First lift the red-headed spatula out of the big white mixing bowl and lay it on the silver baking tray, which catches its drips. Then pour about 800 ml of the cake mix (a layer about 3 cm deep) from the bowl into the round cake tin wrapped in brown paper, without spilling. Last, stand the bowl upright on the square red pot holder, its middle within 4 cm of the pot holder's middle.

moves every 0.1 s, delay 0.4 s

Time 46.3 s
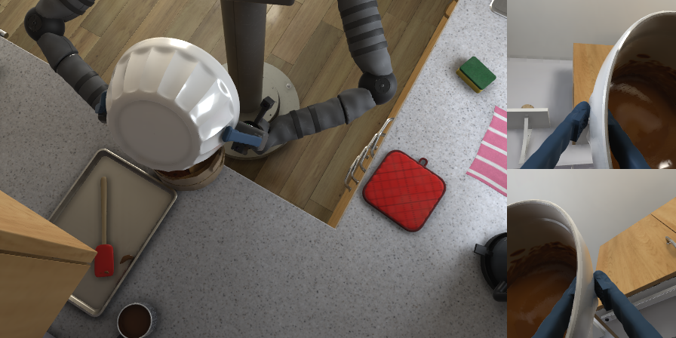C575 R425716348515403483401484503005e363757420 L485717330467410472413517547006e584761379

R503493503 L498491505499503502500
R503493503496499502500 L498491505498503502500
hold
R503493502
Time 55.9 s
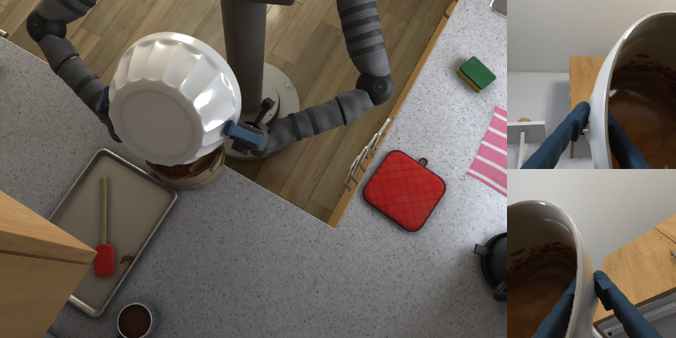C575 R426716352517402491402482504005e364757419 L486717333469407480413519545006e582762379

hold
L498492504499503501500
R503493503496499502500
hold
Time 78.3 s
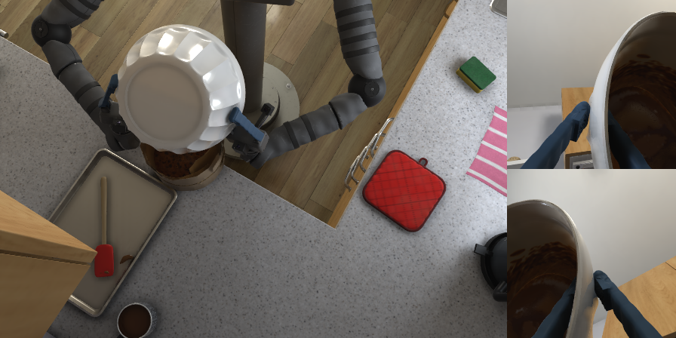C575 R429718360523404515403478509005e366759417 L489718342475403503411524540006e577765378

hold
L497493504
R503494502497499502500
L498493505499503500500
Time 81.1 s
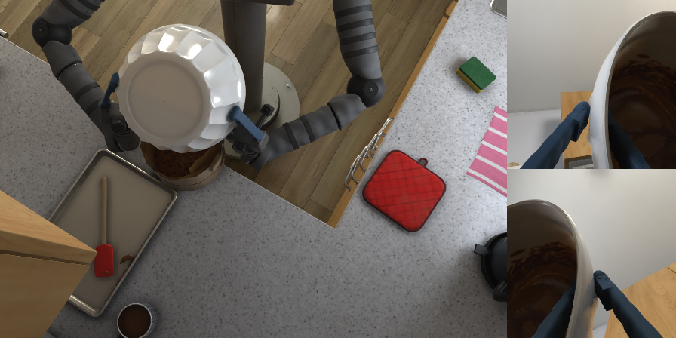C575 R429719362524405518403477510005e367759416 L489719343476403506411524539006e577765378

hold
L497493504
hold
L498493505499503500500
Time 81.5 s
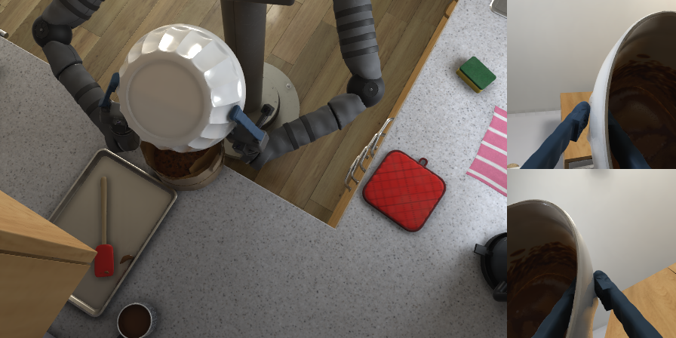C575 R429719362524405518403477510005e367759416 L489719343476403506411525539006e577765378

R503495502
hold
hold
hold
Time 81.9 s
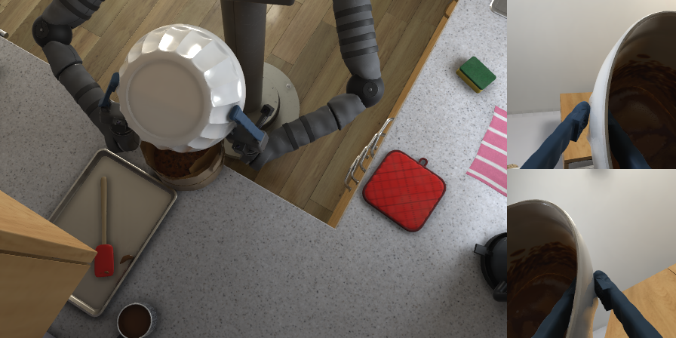C575 R429719362524405518403477510005e367759416 L489719343476403507411525539006e576765378

R502494501 L497493503
L497493503500503500500
R502494499499499502500 L497493502501503500500
R502494499500499502500 L497493501502503500500
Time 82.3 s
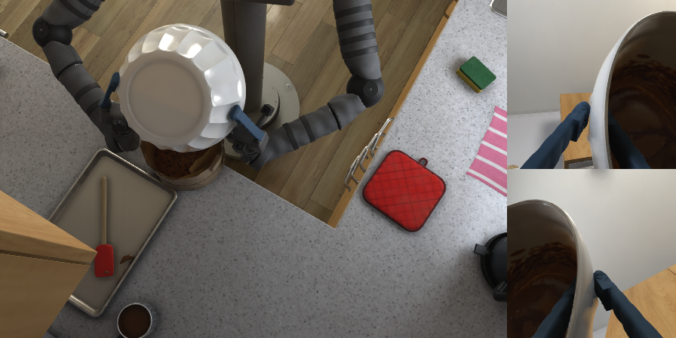C575 R429719362524405519403477510005e367759416 L489719344476403507411525539006e577765378

R502493498500499501500 L497492500502503499500
R501493497501499501500 L496492499503504499500
R501493497501499501500 L496491499503504499500
R501493497501499501500 L496492499503504499500
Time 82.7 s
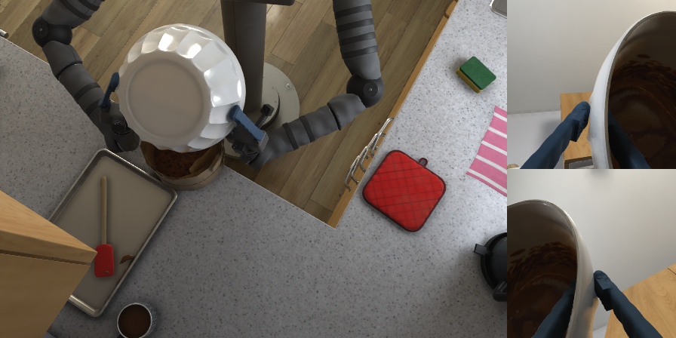C575 R429719362524405518403477510005e367759416 L489719343476403506411524539006e576765378

R501493497501499501500e499494497 L496491500503503499500
R502493497501499501500e499494497 L497492499503503499500
R502492497501499501500e499494498 L496492499503503499500
R502492497501499501500e499495498 L496492499503504500500
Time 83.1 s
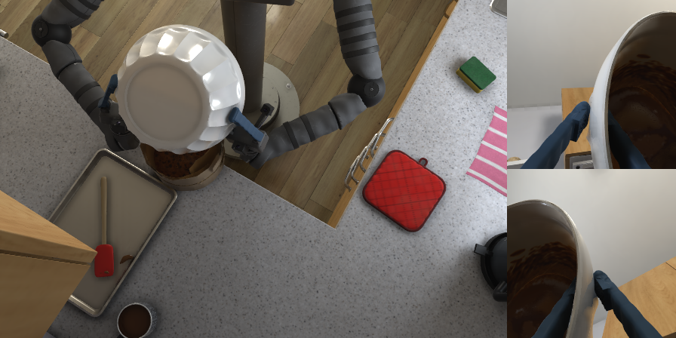C575 R428718360523404514403478509005e366759417 L489718342475403503412524540006e577765378

R501492497501499501500e499496498 L496491499503503500500
R501493497501499501500e500496498 L496491500503503499500
R501493497501499501500e500496498 L496491500503503499500
R501493497501499501500e499496498 L496492499503504499500
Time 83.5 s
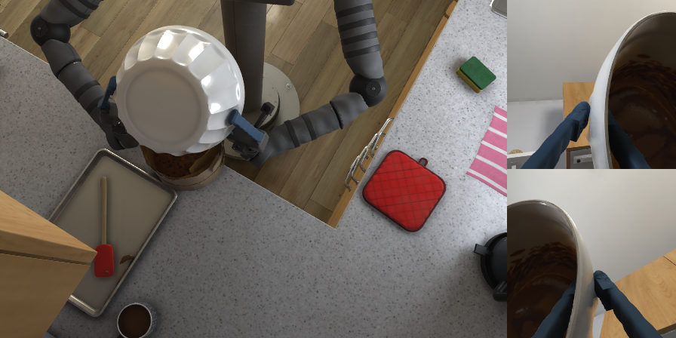C575 R428718359522403510403478508005e366759417 L488718340474403499412523541006e578764379

R501493497501499501500e499496498 L496492499503504500500
R502493497501499501500e500496498 L496492500503504500500
R502493497501499501500e500496498 L496492500503503500500
R502493497501499501500e500496498 L496492500503503499500
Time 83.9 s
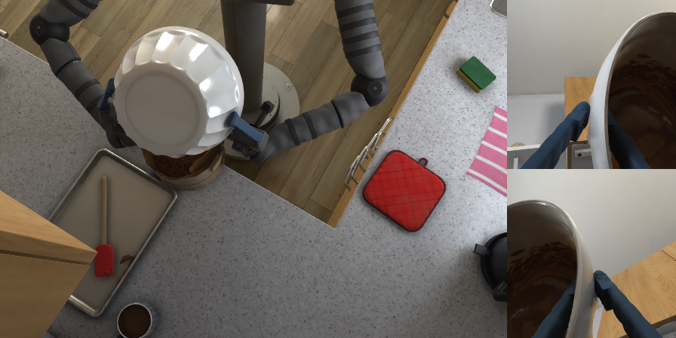C575 R428717357521402506402479507005e365758418 L488717339473404494412522542006e579764379

R501493497501499501500e500496498 L496491499503503499500
R501493498500499501500e500496498 L496491499503504499500
R501493498500499501500e500495498 L496491500503504500500
R501492498500499501500e500495498 L496491500503504500500
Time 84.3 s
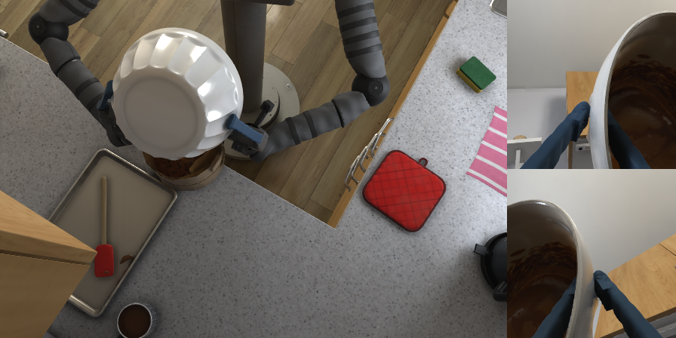C575 R427717355520402502402480507005e365758418 L487717337472404490412521543006e580764379

R501492497501498501500e500495497 L496491499503503500500
R502493497501499501500e500496498 L496492499503503500500
R502493497500499501500e500496498 L497492499503503500500
R502493498500499501500e500496498 L496492500503503500500
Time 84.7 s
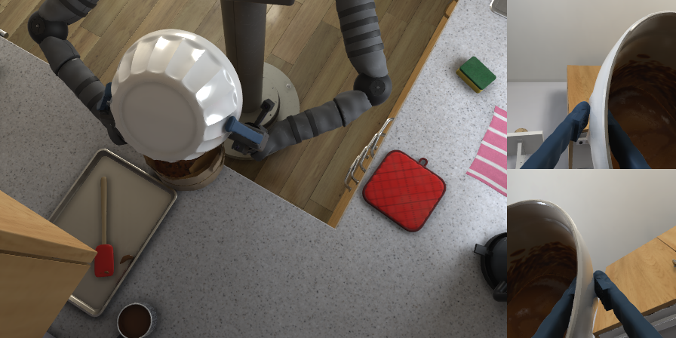C575 R427717354519402497402481506005e364758419 L487717336471405486413521544006e581763379

R501493497501498501500e500496497 L496492499503503500500
R501493497501499501500e500496498 L496492499503504500500
R501493498500499501500e500496497 L496492499503504500500
R502493497500499501500e501497497 L496491499503504500500
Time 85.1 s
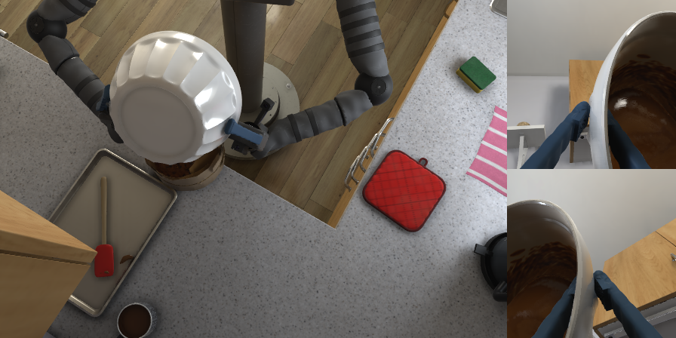C575 R426716352518402493402482505005e364757419 L487717334470406482413520545006e581763379

R501494497500498501500e500497497 L496492499503503500500
R502493498500498501500e500497497 L496491500502503500500
R502493499e500496497 L497491501502503500500
Re501496497
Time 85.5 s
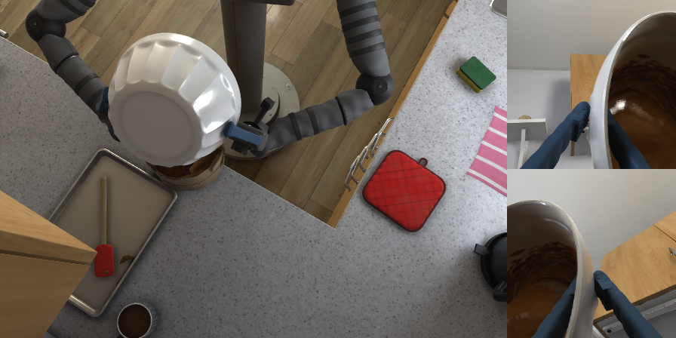C575 R426716351517402489402483504005e363757420 L486717332469408478413519546006e582762379

R503494501 L498492503500503501500
R503494504496499502500 L498492506498504501500
R504494506495499502500 L498492507497504502500
R504494506494499503500 L498492508496503502500
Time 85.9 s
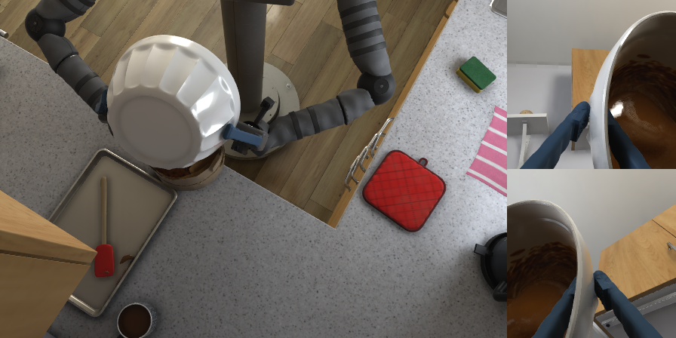C575 R425716349516402486401484504005e363757420 L486717331468409475413518546006e583762379

R504494506494498503500 L499492508496503502500e496498497
R504494506494498503500 L499492508496503502500e496497497
R504494506494499503500 L499492508496503502500e496497497
R504495506494499503500 L499493508496503502500e496498498
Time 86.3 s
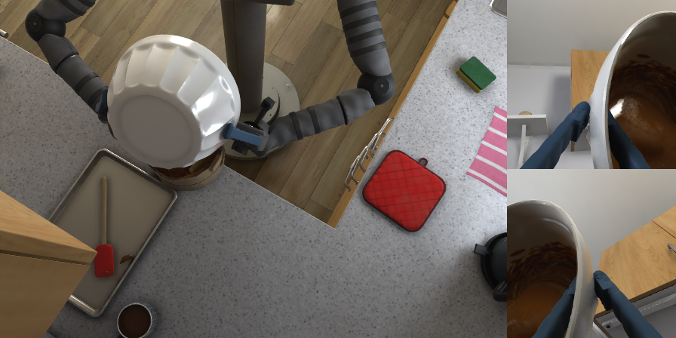C575 R426716350516402487401483504005e363757420 L486717332468408477413519546006e583762379

R504495506494499503500 L499493508496503502500e496499498
R504495506494499503500 L499493508496503502500e496499498
R504495506494499503500 L499492508496503502500e496498498
R504495506494499503500 L498492508496503502500e496498498
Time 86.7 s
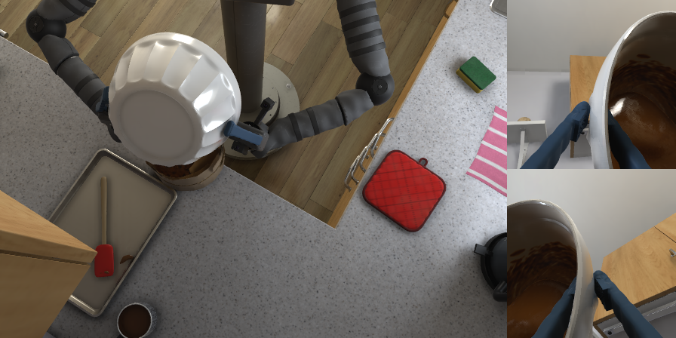C575 R426716351517402491402482505005e364757419 L486717333469407480413519545006e582762379

R504495506494499503500 L499493508496503502500e496498498
R504495506494499503500 L499493508496503501500e496498498
R504495506494499503500 L499493508496503501500e496498498
R504495506494499503500 L499493508496503501500e496498498
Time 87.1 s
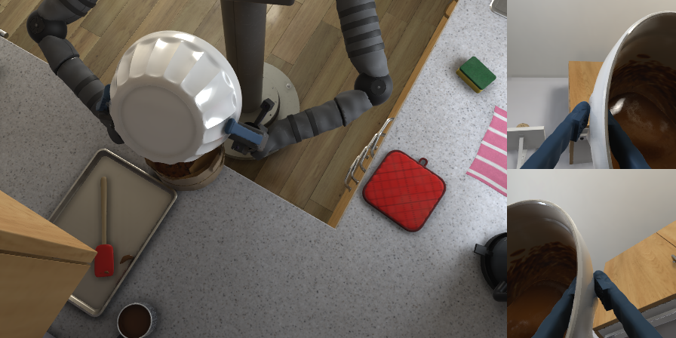C575 R427716353518402495402481505005e364757419 L487717335470406484413520544006e581763379

R504495507494499503500 L499493509496503502500e496499498
R504495507494499503500 L498493509496503502500e495499498
R504495506494499503500 L498493508496504502500e495498498
R504495506494499503500 L499493508496503501500e496498498
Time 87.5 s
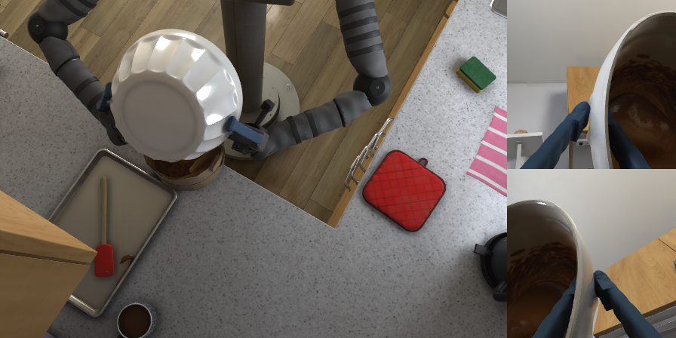C575 R427717354519402499402480506005e364758418 L487717336471405488412521543006e581763379

R504496506494499503500 L499493508496503501500e496498498
R504496506494499503500 L499493509496503501500e496498498
R504496506494499503500 L499494508496503501500e495498498
R504496505494499503500 L499494508496503502500e495498498
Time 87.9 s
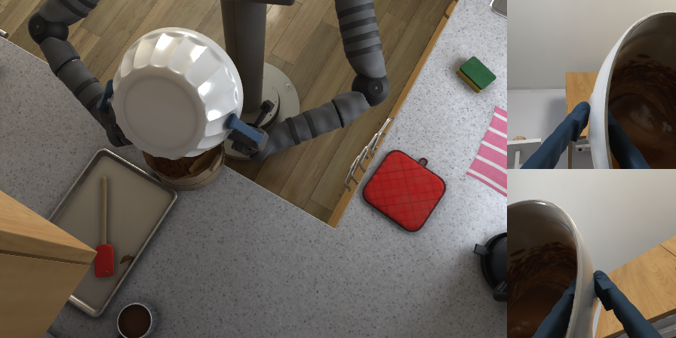C575 R427717356521402503402480507005e365758418 L487717338472404492412522543006e580764379

R504495506494499503500 L499494508496503502500e495498498
R503496506494499503500 L498494508496504501500e495498498
R504496506494499503500 L498494508496504501500e496498498
R504496506494499503500 L499494508496503501500e496498498
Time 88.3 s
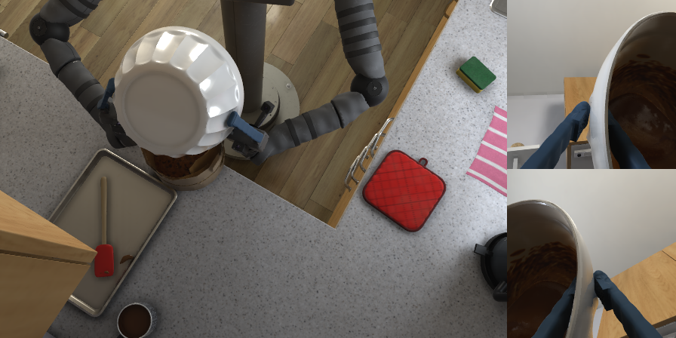C575 R428717358522403507403479508005e365758418 L488718339473404496412523542006e579764379

R504496506494499503500 L499494508496503501500e496498498
R504496506494499503500 L499494508496503501500e495498498
R504496506494499503500 L499494508496503501500e495498498
R504496505494499503500 L499495508496503501500e495498498
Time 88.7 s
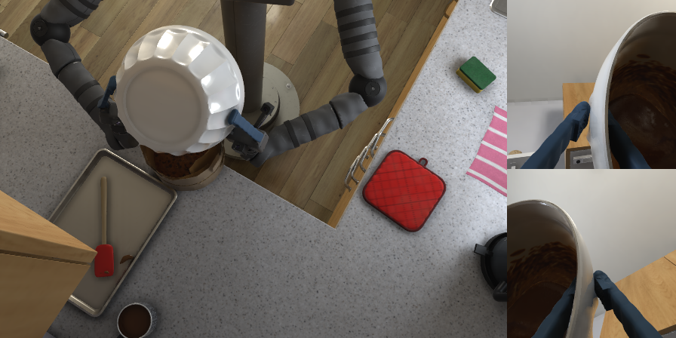C575 R428718359523403511403478509005e366759417 L488718341474403500412523541006e578764378

R504496505 L499495508497503501500e496498498
R503496505495499503500 L498495507497503501500e496498498
R503496504 L498494506e497498498
R503496503 L498494505e497498498
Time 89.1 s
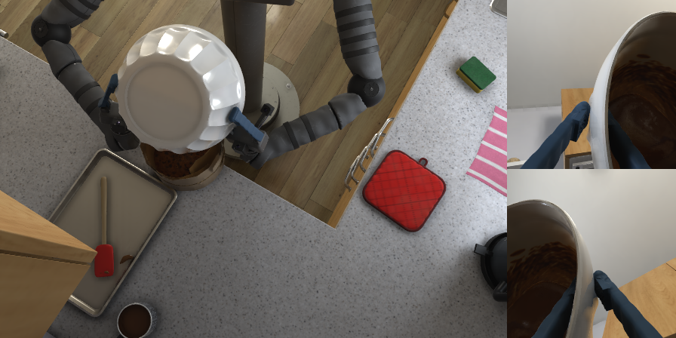C575 R429718361524404516403477510005e366759417 L489718342475403504412524540006e577765378

L498493505e498497498
Le498497498
L498493504499503500500
R503494502497499502500
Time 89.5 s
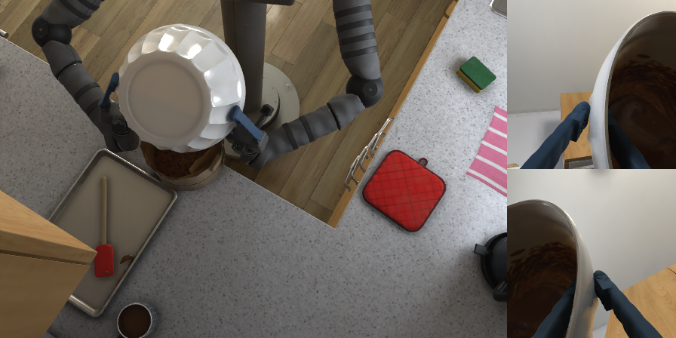C575 R429719362525405518403477510005e367759416 L489719343476403507411524539006e576765378

R503494502
hold
L497493504
R502494501
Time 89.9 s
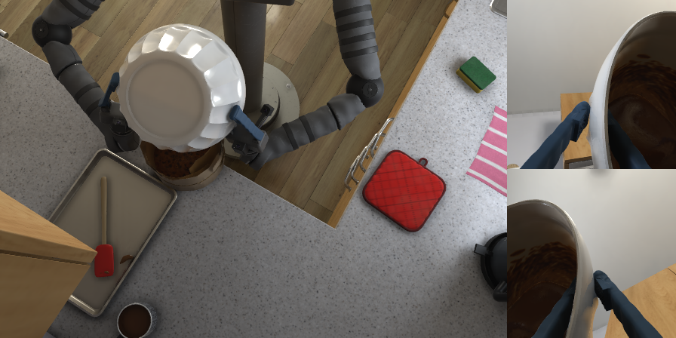C575 R429719362525405518403477510005e367759416 L489719344476403507411524539006e576765378

R502494500498499502500 L497493503
R502494499499499502500 L497492502501503500500
R502493499 L497492501501504499500
R502493499500499501500 L497491501502504499500
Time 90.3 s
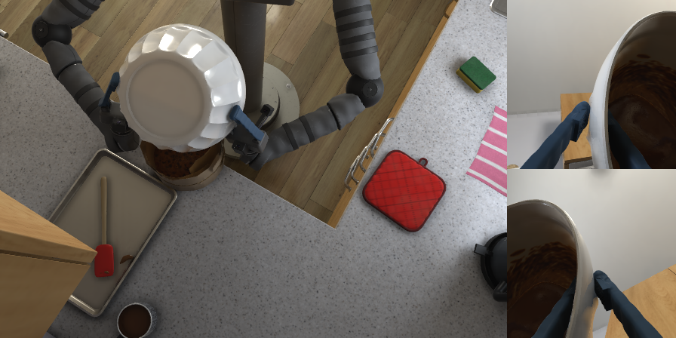C575 R429719362525405518403477510005e367759416 L489719344477403507411524539006e576766378

R502493498500499501500 L497491500503504499500
R501493497501499501500 L496492499503503499500
R501493498501499501500 L496492500503503499500
R501492498501499501500 L496491500503503499500
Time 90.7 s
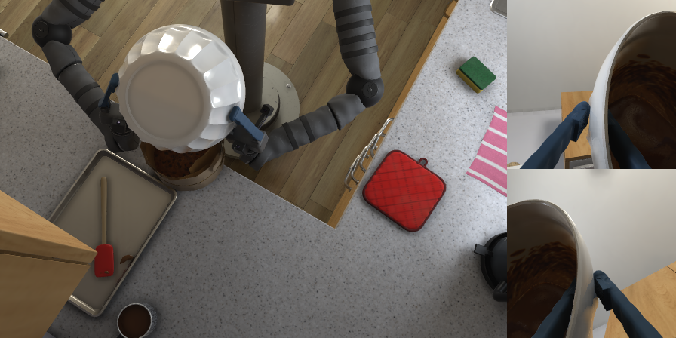C575 R429719361524405517403477510005e367759416 L489719343476403506411524539006e576766378

R501492497501499501500 L496491499503503499500
R501493497501499501500 L496492499503503499500e500495498
R501493498501499501500 L496492500503503500500e500495497
R501493497 L496491500503503500500e500495497
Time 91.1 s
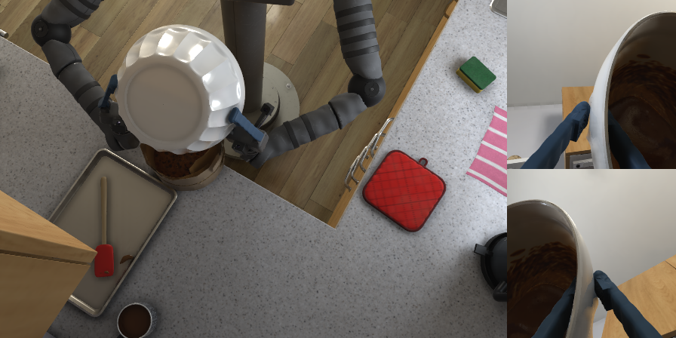C575 R428718360523404513403478509005e366759417 L489718342475403502412524540006e577765379

R502493497501499501500 L497491499503504500500e500495498
R502493497501499501500 L497491499503504499500e501495498
R502493497501499501500 L497492499503504499500e501495498
R501492497501498501500 L496492500503503499500e501496498
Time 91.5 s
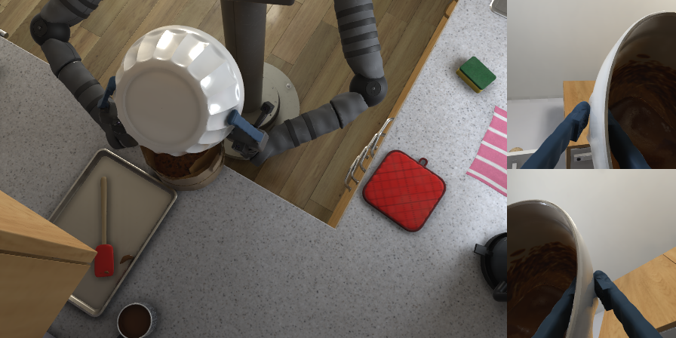C575 R428717358522403509403479508005e366759417 L488718340474404497412523541006e578764379

R501493496 L496492499503503499500e500496498
R502493497500499501500 L496491499503504500500e500496498
R502492498500499501500 L497491500503504500500e500495498
R501493498501499501500 L496491499503504500500e501495498
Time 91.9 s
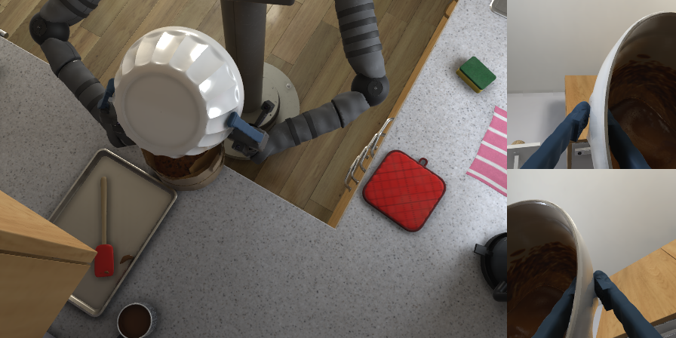C575 R428717357521402505402480507005e365758418 L488717339473404493412522542006e579764379

R501493497501499501500 L496492499503503499500e501495498
R501493497500499501500 L496492499503503499500e501495498
R502493497500498501500 L497492499503503500500e501495498
R501493497501499501500 L496492499503503500500e500496498
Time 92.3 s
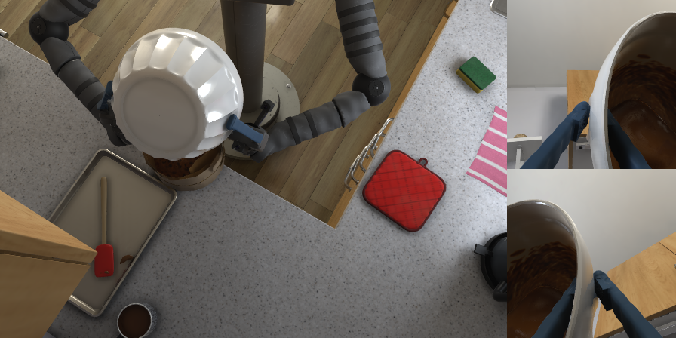C575 R427717355520402501402480506005e365758418 L487717337472405489412521543006e580763379

R501493497501499501500 L496491499503504500500e500496498
R501493497500499501500 L496491499503504500500e500496498
R502493497500498501500 L496491499503503500500e500495498
R501493497500499501500 L496492499503503500500e500495498
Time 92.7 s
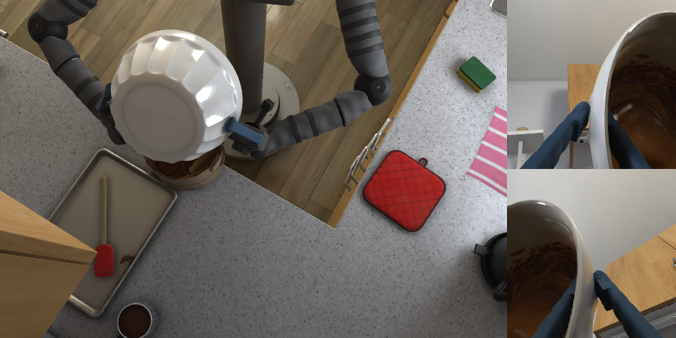C575 R427716353519402496402481505005e364758419 L487717335471406485412520544006e581763379

R501493498501499501500 L496492499503503500500e501496498
R501493497501499501500 L496492499503504500500e501496498
R502494497 L496492499503503500500e501496498
R502494497500498501500 L497492499503503500500e501496498
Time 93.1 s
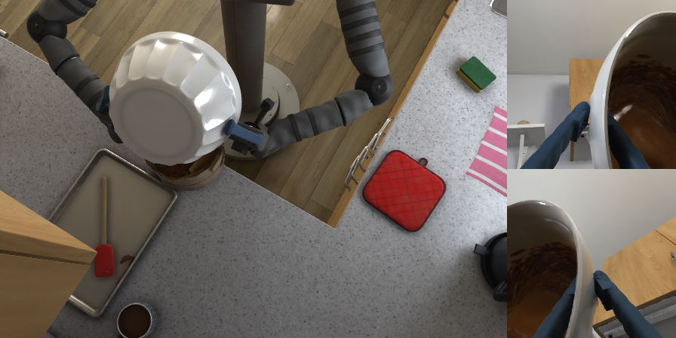C575 R426716352517402492402482505005e364758419 L486717334470407481413519545006e582762379

R502494498500498501500 L497492500502503500500e501496498
R502494499 L497492500502504500500e500496498
R502494500499499501500 Le499496498
R503494501497499502500 L497492503
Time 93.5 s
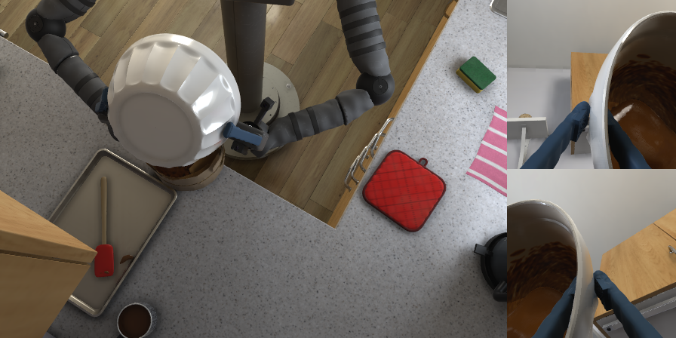C575 R426716350516402488402483504005e363757420 L486717332469408477413518546006e582762379

R503494503496498502500 L498492505499503501500
R503494505495498502500 L498492507497503502500
R504494506494499503500 L498493507497503502500
R504494506494499503500 L499493508496503502500
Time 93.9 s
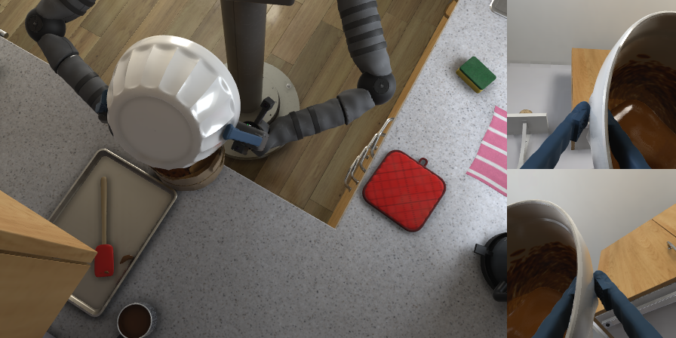C575 R426716349515402485401484504005e363757420 L486717331467409475413518546006e583762379

R504494506494498503500 L499493508496503502500
R504494506494498503500 L499492508496503502500
R504495506494499503500e503497494 L499492508496503502500
R504495506494499502500e503497494 L499492508496503502500
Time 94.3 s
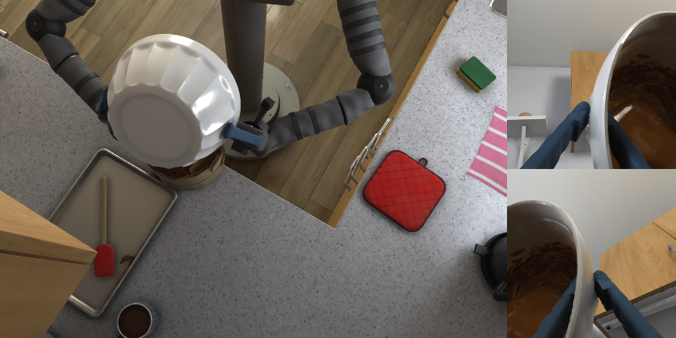C575 R426716350516402488402483504005e363757420 L486717332468408477413519546006e583762379

R504495506494499503500e503498494 L499493508496503502500
R504495507494499503500e503498495 L499493508496503502500
R504495506494499503500e502498495 L498493508496504502500
R504495506494499503500e503498495 L499493508496503501500
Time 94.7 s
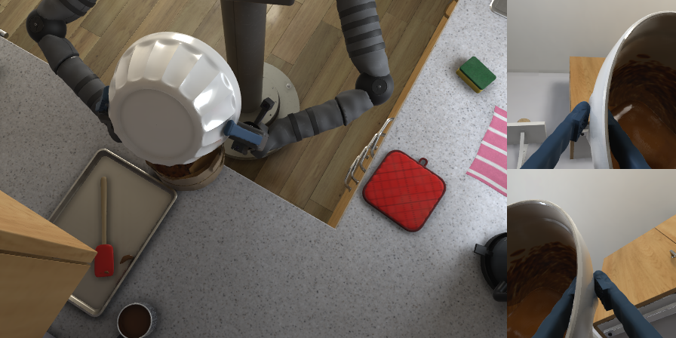C575 R426716352517402492402482505005e364757419 L486717334469407481413519545006e582762379

R504495506494498503500e503498495 L499493509496503501500
R504495507494499503500e503498495 L499493509496503502500
R504495506494499503500e502498495 L498493508496504502500
R504495506494499503500e503498495 L498493507496504502500
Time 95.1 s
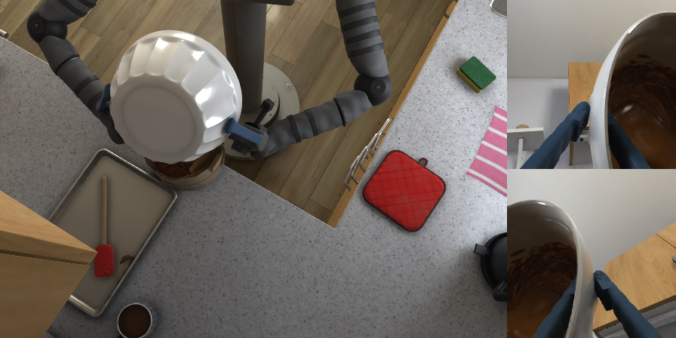C575 R427716353519402496402481506005e364757419 L487717335471406485413520544006e581763379

R504495506494499503500e503498495 L498493508496503501500
R504495506494499503500e503497495 L499493509496503501500
R504496506494499503500e503497495 L499494509496503501500
R504495506494499503500e503497495 L499494508496503502500
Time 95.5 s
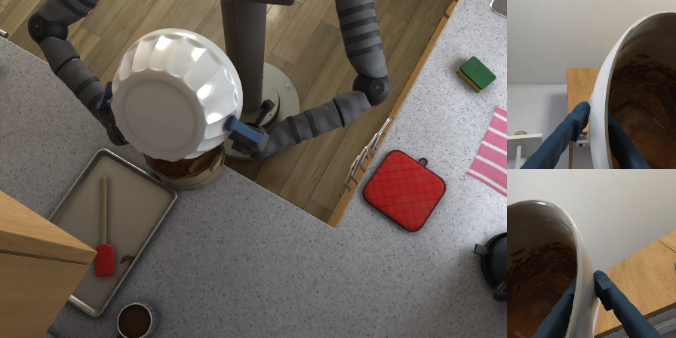C575 R427717355520402500402480506005e365758418 L487717337472405489412521543006e580763379

R504496506494499503500e503497495 L499494508496504502500
R504496506494499503500e503497495 L498494508496504502500
R504496506494499503500e503498495 L499494508496503501500
R504496506494499503500e503498495 L499494508496503501500
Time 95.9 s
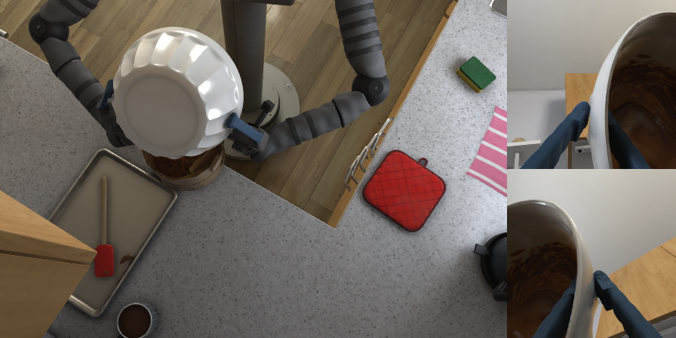C575 R428717356521402504402480507005e365758418 L488717338472404493412522542006e580764379

R504496506494499503500e502498495 L499494508496503501500
R504496506494499503500e502497495 L498494508496503501500
R504496506494499503500e502497495 L498494508496503501500
R504496506494499503500e502497495 L498494508496503501500
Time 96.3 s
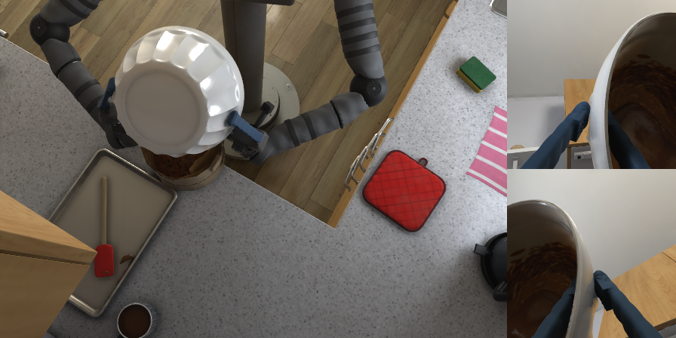C575 R428717358522403508403479508005e366758417 L488718340474404497412523542006e579764379

R504496506494499503500e502497495 L499495508496503501500
R504496506494499503500e502497496 L499495508496503501500
R504496505494499503500e502497496 L499495508497503501500
R503496506e502497496 L498494508497503501500
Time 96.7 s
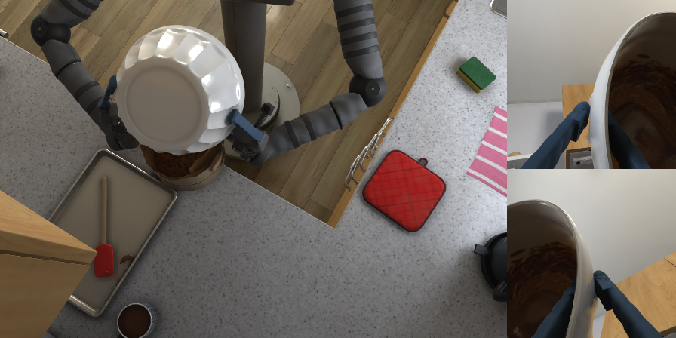C575 R428718359523403512403478509005e366759417 L488718341475403501412524541006e578765378

R503496505495499503500e502497496 L498494508497503501500
R503496504e502497496 L498494506
R503496503496499503500e502497496 L498494505
Re501497496 L498494504499504500500
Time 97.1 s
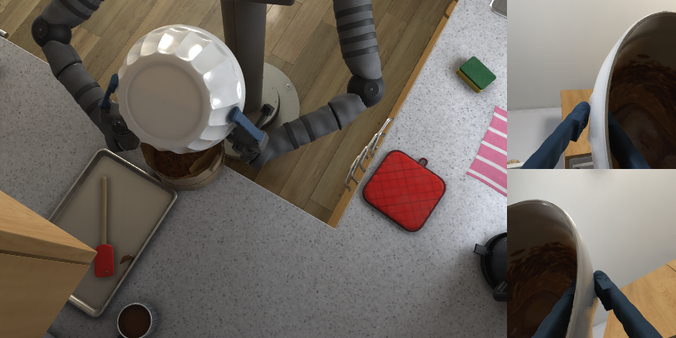C575 R429718361524404516403477510005e367759416 L489719343476403505411524539006e577765378

R503495502
hold
hold
hold
